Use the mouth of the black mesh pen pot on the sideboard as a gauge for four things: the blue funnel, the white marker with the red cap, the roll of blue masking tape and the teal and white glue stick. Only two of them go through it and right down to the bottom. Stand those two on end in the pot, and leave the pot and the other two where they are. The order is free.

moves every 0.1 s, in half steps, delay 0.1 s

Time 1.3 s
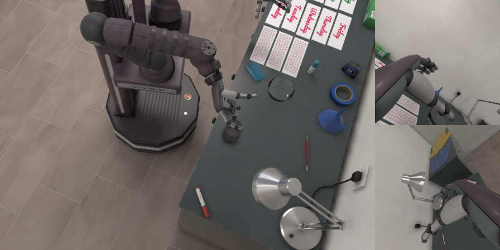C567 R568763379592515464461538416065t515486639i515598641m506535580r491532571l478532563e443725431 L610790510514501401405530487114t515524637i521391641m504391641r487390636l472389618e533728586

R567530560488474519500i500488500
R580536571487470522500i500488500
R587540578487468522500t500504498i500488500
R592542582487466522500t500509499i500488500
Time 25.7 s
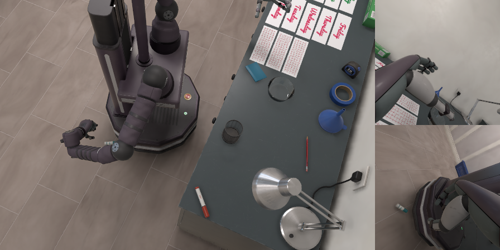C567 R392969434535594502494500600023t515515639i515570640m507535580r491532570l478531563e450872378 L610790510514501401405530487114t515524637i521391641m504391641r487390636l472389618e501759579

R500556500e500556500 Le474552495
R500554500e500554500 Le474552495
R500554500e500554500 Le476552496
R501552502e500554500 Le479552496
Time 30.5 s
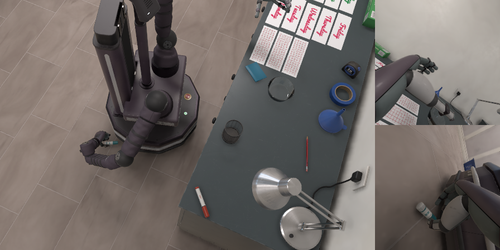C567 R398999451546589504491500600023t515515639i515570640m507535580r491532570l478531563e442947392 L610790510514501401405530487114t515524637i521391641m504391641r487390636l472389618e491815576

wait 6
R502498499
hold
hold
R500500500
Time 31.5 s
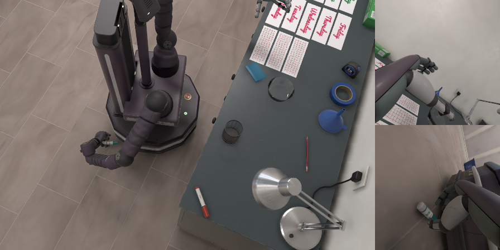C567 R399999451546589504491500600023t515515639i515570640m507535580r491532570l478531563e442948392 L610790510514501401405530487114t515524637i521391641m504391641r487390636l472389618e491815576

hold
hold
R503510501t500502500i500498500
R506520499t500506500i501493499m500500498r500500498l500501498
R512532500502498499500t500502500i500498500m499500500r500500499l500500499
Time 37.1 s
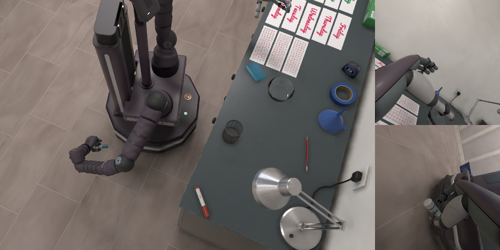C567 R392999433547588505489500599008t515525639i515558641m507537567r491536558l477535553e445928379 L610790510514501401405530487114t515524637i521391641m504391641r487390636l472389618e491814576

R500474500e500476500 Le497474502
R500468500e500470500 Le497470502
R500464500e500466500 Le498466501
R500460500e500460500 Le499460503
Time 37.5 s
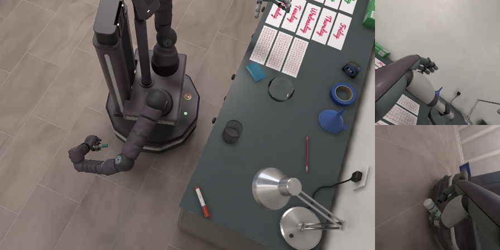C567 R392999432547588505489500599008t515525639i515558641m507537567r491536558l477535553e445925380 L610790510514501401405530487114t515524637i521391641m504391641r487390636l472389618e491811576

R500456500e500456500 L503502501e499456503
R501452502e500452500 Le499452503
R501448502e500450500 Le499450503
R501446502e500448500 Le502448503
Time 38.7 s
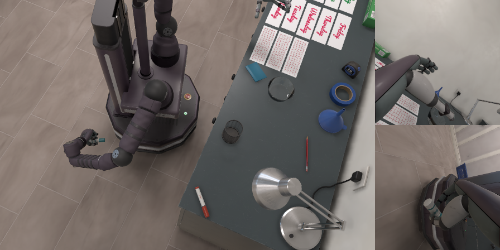C567 R391993432547588505489500599008t515525639i515558641m507537567r491536558l477535553e445897379 L610791510514501401405530487114t515524637i521391641m504391641r487390636l472389618e492784578

R500446500e500446500 Le514446503
R500448500e500448500 Le515446502
R501452502e499450503 L501500502e516446504
R501456502e499454503 Le518450503
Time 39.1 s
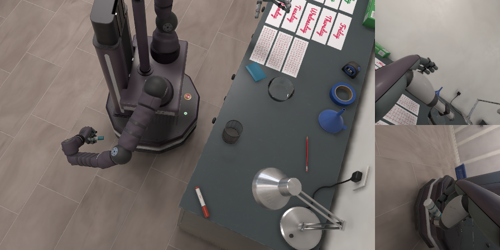C567 R391984432547588505489500599008t515525639i515558641m507537567r491536558l477535553e445888379 L610790510514501401405530487114t515524637i521391641m504391641r487390636l472389618e494775578

R501460502e499460503 Le515456502
R500464500e500466500 Le513464502
R502470499e500470500 L501498502e511472503
R502474499e500476500 Le510478501
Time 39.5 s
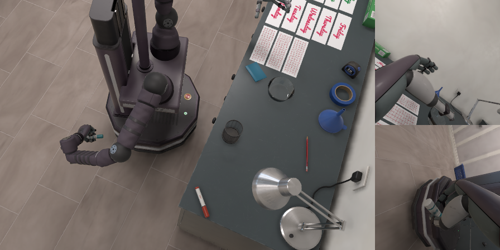C567 R392978433547588505489500599008t515525639i515558641m507537567r491536558l477535553e445883380 L610791510514501401405530487114t515524637i521391641m504391641r487390636l472389618e496770578

R500480500e500480500
R500484500
hold
hold
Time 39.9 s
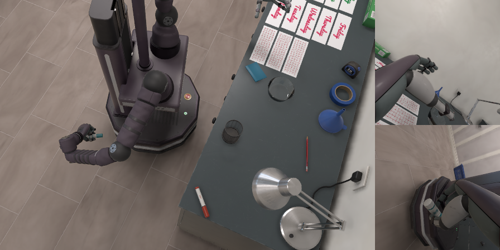C567 R392975432547588505489500599008t515525639i515558641m507537567r491536558l477535553e445879380 L610790510514501401405530487114t515524637i521391641m504391641r487390636l472389618e498766579

hold
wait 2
R502496499
R504492491500498500500
R506486482500496500500
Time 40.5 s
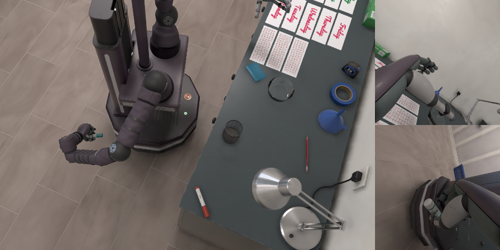C567 R392974432547588505489500599008t515525639i515558641m507537567r491536558l477535553e446879379 L610790510514501401405530487114t515524637i521391641m504391641r487390636l472389618e498766579

R510480473500492500500
R513474464500490500500
R517468455500486500500e533464473
R523460444500484500500e541452468
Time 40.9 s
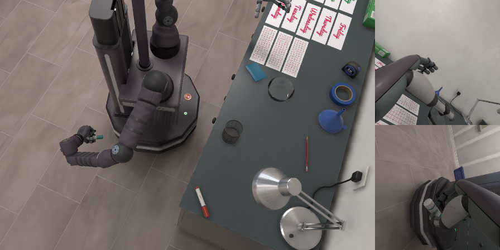C567 R394970427547588508484500599008t515525639i515558641m507537567r491536558l477535553e450876376 L610790510514501401405530487114t515524637i521391641m504391641r487390636l472389618e498766579

R527454437500482500500
R533448431500480500500
R537440426500478500500e568440466
R544434422500474500500e578426467
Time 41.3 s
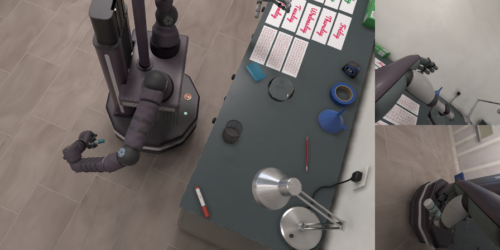C567 R398964417546588512475500597008t515525639i515558641m507537567r491536558l477535553e457869372 L610790510514501401405530487114t515524637i521391641m504391641r487390636l472389618e498766579

R549426419500472500500e580416470
R557420417500470500500e589412474
R563414418500468500500t501508499i501491497e595404483 L501500502e497504499
R568410419500466500500t501510498i501489496m500501499l500500499e598394492
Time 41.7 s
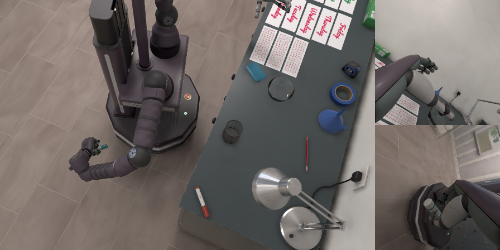C567 R407950402542588520457500590008t515525639i515558641m507537567r491536558l477535553e474852366 L610791510514501401405530487114t515524637i521391641m504391641r487390636l472389618e498767579

R572404422502464499500t501511498i501488496e602390502
R574400425502462499500t501513497i502486495r500501499e602384514
R575396431501460497500t501515496i502485494e597380526
R577396437499458498500e591374539
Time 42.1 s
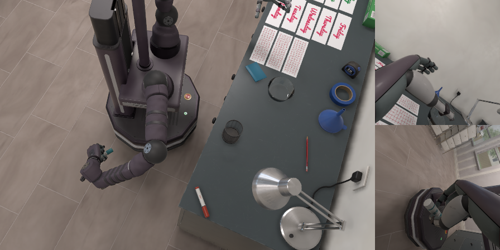C567 R419933390537588529439499579008t515525639i515557640m507538566r491537557l477535552e491833367 L610790510514501401405530487114t515524637i521391641m504391641r487390636l472389618e498766579

R575394446500458500500i502485494e582370551
R576394452500458500500e570368563
R572396457502458499500e556368574
R566398462502456499500e538370582
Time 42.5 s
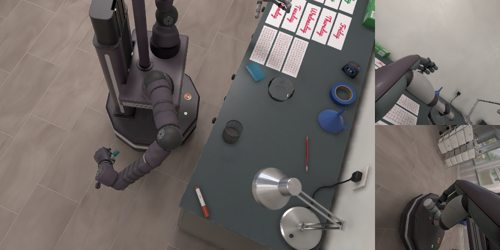C567 R431916382529588537421500562008t515525639i515557640m507538566r491537557l477535552e504811376 L610790510514501401405530487114t515524637i521391641m504391641r487390636l472389618e498766579

R560404468502456499500e518374587
R553408472500458500500e497378593
R547416474500460500500e478388591
R539422476500462500500e458400589
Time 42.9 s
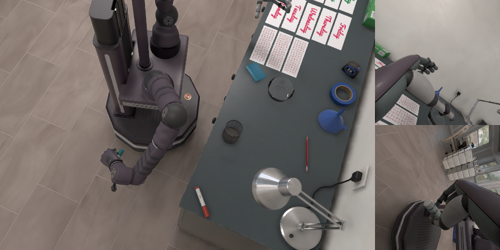C567 R439902377520588543410500543008t515525639i515557640m507538566r491537557l477535552e506795388 L610790510514501401405530487114t515524637i521391641m504391641r487390636l472389618e498766579

R535430477502464499500e440412583
R530434480502466499500e426424579
R527438479500468500500e414434575
R524440481500468500500e408444572
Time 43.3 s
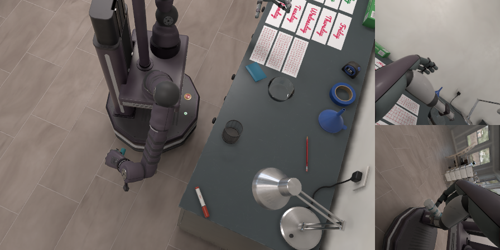C567 R445889373510588547402500521008t515525639i515557640m507538566r491537557l477535552e494777405 L610790510514501401405530487114t515524637i521391641m504391641r487390636l472389618e498766579

R525438480500466500500
R526430477500462500500
R527418472499454498500e408470572
R531402463499444498500
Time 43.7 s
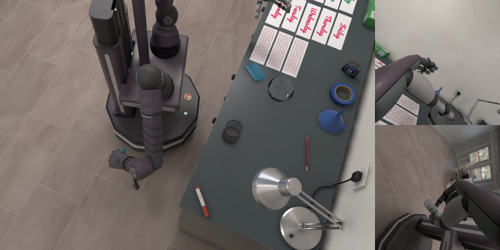C567 R449878369500588548400500499008t515525639i515557640m507538566r491537557l477535552e478770417 L610790510514501401405530487114t515524637i521391641m504391641r487390636l472389618e498766579

R531382451500434500500
R536364439500424500500
R535352430500416500500
R530350430500416500500
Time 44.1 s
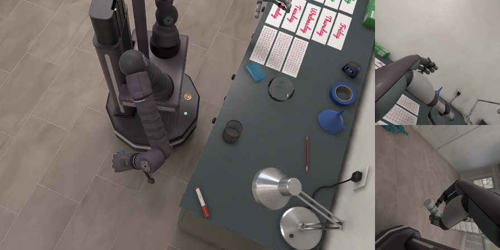C567 R453857359481588543409500459008t515525639i515557640m507538566r491537557l477535552e464767429 L610790510514501401405530487114t515524637i521391641m504391641r487390636l472389618e498766579

R525356433500422500500e430510542
R518374440500432500500e432516527
R512396451500446500500e436522510
R507418461500456500500e443524499
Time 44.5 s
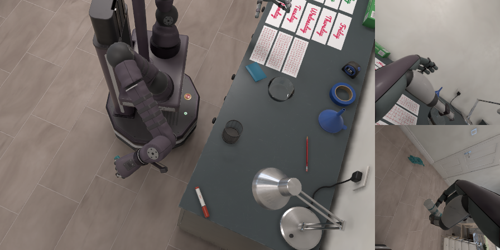C567 R456838349466588533430500429008t515525639i515557640m507538566r491537557l477535552e455768435 L610790510514501401405530487114t515524637i521391641m504391641r487390636l472389618e498766579

R505436469501466502500e451524492
R501448474501474502500t500513497i502487495e456524489
R501458478500478500500t500508498i502492497l500501500e463522485
R500464481500482500500t500506499i501493498e467520487
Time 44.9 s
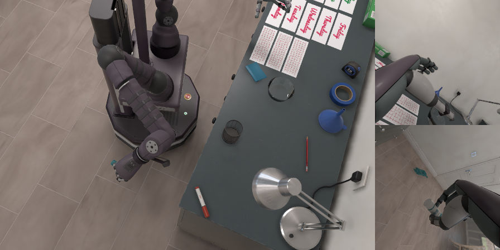C567 R456826343460588525447500416008t515525639i515558640m507538566r491537557l477535552e445773434 L610790510514501401405530487114t515524637i521391641m504391641r487390636l472389618e498766579

R498470485500486500500r500499501e472518489
R500474488500488500500m500499501l500499501e478516487
R499480491500490500500e482514490
R500484493e486512492
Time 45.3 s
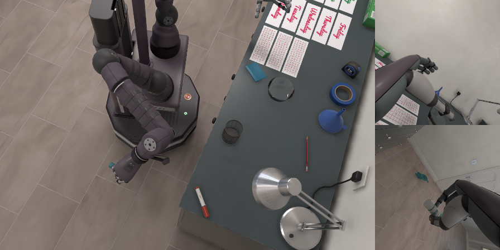C567 R456821340458588522453500412008t514524640i515558641m507537567r491536558l477535553e441776432 L610790510514501401405530487114t515524637i521391641m504391641r487390636l472389618e498766579

R500490496500496500500
R499494498
hold
hold
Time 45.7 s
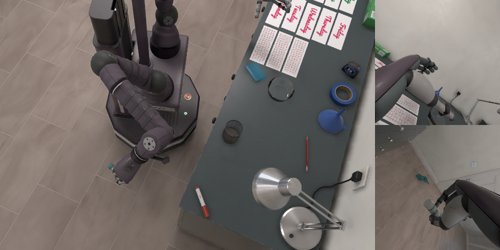C567 R456820340458588522455500411008t514524640i515558641m507537567r491536558l477535553e440777431 L610790510514501401405530487114t515524637i521391641m504391641r487390636l472389618e498766579

hold
R516496500500496500500
R534492498500494500500
R561488496500488500500
R583484494500484500500
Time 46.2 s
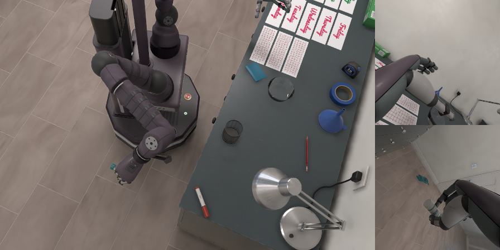C567 R460820339457588520457500409008t514524640i515558641m507537567r491536558l477535553e441776430 L610790510514501401405530487114t515524637i521391641m504391641r487390636l472389618e498766579

R609482495500480500500e538488470
R626480496500478500500e548486467
R634478498500476500500e557486466
R638478501500476500500e564484471
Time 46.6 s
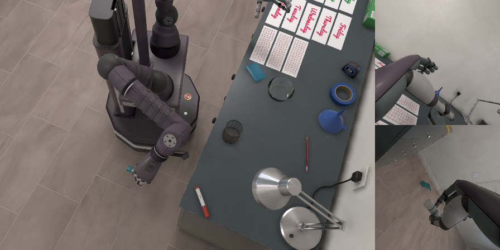C567 R477817338455588516467500406008t514524640i515558641m507537567r491536558l477535553e446775426 L610790510514501401405530487114t515524637i521391641m504391641r487390636l472389618e498766579

R638478503500476500500e568484473
R638480508499476498500
R638480512499476498500
R638482515499476498500
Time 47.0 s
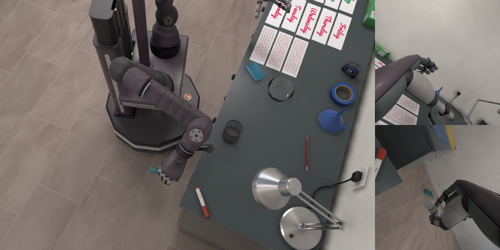C567 R502813338453588508482500402008t514524640i515558641m507537567r491536558l477535553e461771421 L610790510514501401405530487114t515524637i521391641m504391641r487390636l472389618e498766579

R637484518500476500500
R638488520500476500500
R637492525500478500500
R636494528500478500500
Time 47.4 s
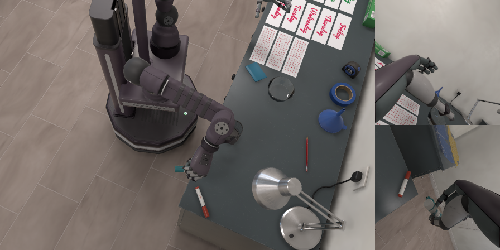C567 R526811341452588502496500400008t514524640i515558641m507537567r491536558l477535553e475769419 L610790510514501401405530487114t515524637i521391641m504391641r487390636l472389618e498766579

R635500533500476500500
R633504534501476497500
R632512537501476497500
R630520538499476498500
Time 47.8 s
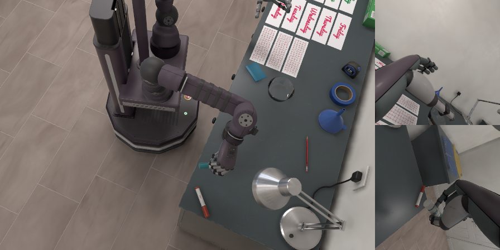C567 R548812346452588496509500400008t514524640i515558641m507537567r491536558l477535553e489768420 L610791510514501401405530487114t515524637i521391641m504391641r487390636l472389618e498766579

R628532542500476500500
R625542544500476500500
R617554544499476498500
R611566541499476498500
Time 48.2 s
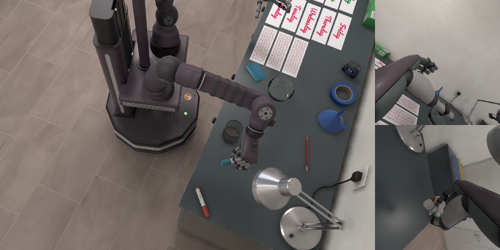C567 R567817351453588490521500402008t514524640i515558641m507537567r491536558l477535553e499769421 L610791510514501401405529487114t515524637i521391641m504391641r487390636l472389618e498766579

R602578537499478498500t501508498
R592588533502478499500t501510498i501491497
R577590526502480499500t501511498i501489496m500501499l500501499
R562586521501484497500t502513497i502488495r500501499
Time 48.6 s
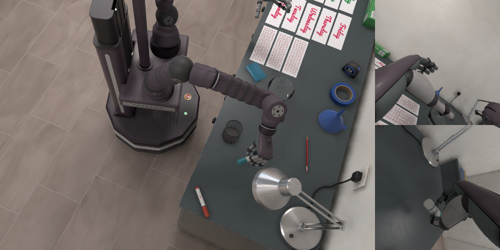C567 R586832357455588484535501406008t515525639i515558641m507537566r491536558l477535553e513772424 L610791510514501401405529487114t515524637i521391641m504391641r487390636l472389618e498766579

R543570514499488498500t502514497i502486495
R528552509t501516496i502485494
R516532504t501513497i502487495
R508518502t500508498i501492497
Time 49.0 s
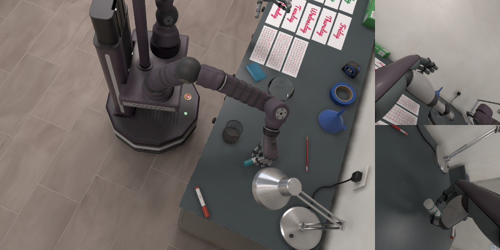C567 R592843359456588481540500408008t515525639i515557640m507538566r491537557l477536552e518774424 L610791510514501401405529487114t515524637i521391641m504391641r487390636l472389618e498766579

Rt501506499i501494498
Rr500499501
Rm500499501l500499501
hold
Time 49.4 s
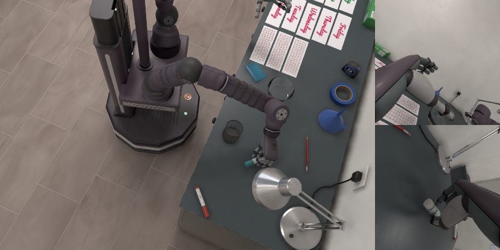C567 R593844359456588481540500408009t515524640i516558640m507538566r491536558l477536552e519774424 L610790510514501401405530487114t515524637i521391641m504391641r487390636l472389618e498766579

hold
hold
hold
R497496502
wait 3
R498510501
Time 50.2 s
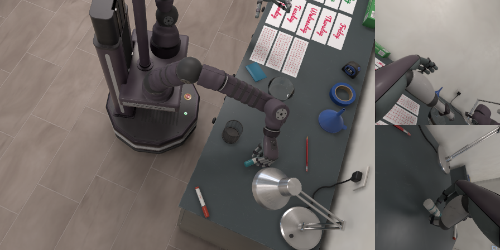C567 R593843359456588481540500408008t515524640i516558640m507537567r491536558l477535553e518774424 L610791510514501401405530487114t515524637i521391641m504391641r487390636l472389618e498766579

R497520499
R497526499
R497524499
R498518501
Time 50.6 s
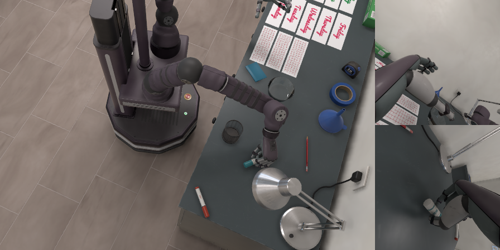C567 R593847359456588481540500408008t515524640i516558640m507537567r491536558l477535553e519774424 L610791510514501401405529487114t515524637i521391641m504391641r487390636l472389618e498766579

R498512501
R498506501
hold
hold
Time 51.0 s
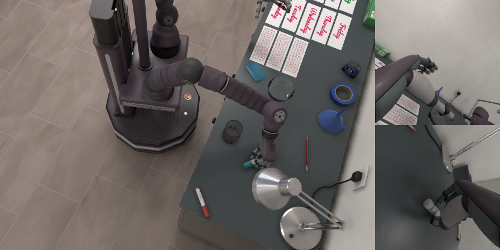C567 R593849359456588481540500408008t515524640i516558640m507537567r491536558l477535553e520774424 L610790510514501401405530487114t515524637i521391641m504391641r487390636l472389618e498766579

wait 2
Rt500504499i500497499
Rt501500500i500499500
Rt500498500i500502500
Rt500496500i500504500
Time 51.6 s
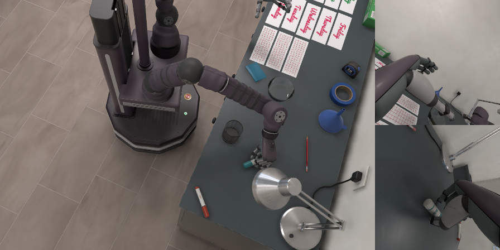C567 R593849359456588481540500408010t515523640i515559641m507537567r491536558l477535553e520774424 L610791510514501401405530487114t515524637i521391641m504391641r487390636l472389618e498766579

Rt500493500i500508500m500499503r500499503l500499502
Rt500493500i500508500m500499507r500498506l501498505
Rt500494500i500507500m500499507r500497508l501497507
Rt501497500m500500507r500499507l501499506
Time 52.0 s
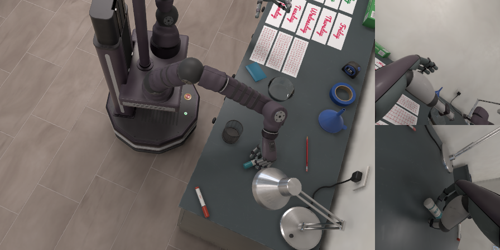C567 R593849359456588481540500408020t515516640i515566640m507536572r491534563l477533557e520774424 L610791510514501401405530487114t515524637i521391641m504391641r487390636l472389618e498766579

Rt501501500m500499506r500499505l500499504
Rt500505500i500498500r500499503
Rt500509499i500493498m500499500r500500499l500500499
Rt500508499m500500496r500500496l500501497
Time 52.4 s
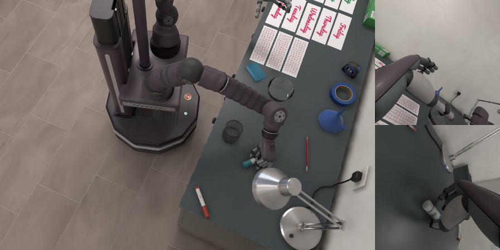C567 R593849359456588481540500408016t515519639i515566640m507535579r491532569l478532561e520774424 L610791510514501401405530487114t515524637i521391641m504391641r487390636l472389618e498766579

Rt500498500i500501501m500500501r500500501l500500501
hold
hold
hold
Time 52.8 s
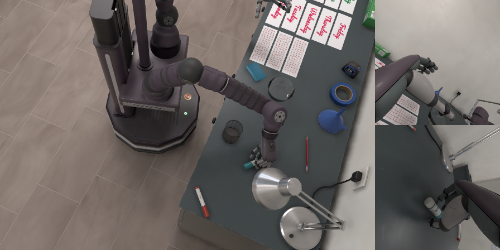C567 R593849359456588481540500408017t515518639i515566641m507535579r491532570l478532562e520774424 L610790510514501401405530487114t515524637i521391641m504391641r487390636l472389618e498766579

hold
Rt500499500i499502500
R498492501t500497500i499505500
R498486501i500505500
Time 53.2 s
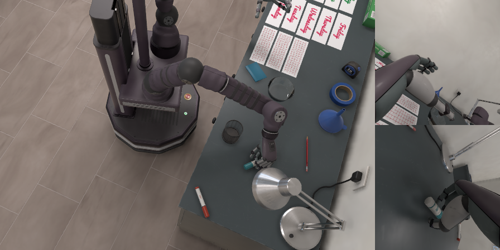C567 R593849359456588481540500408019t515517639i515567641m507535579r491532570l478532562e520774424 L610791510514501401405530487114t515524637i521391641m504391641r487390636l472389618e498766579

R498478501i500502500
R498476501i500499500
R498474501i500499500
R498474501
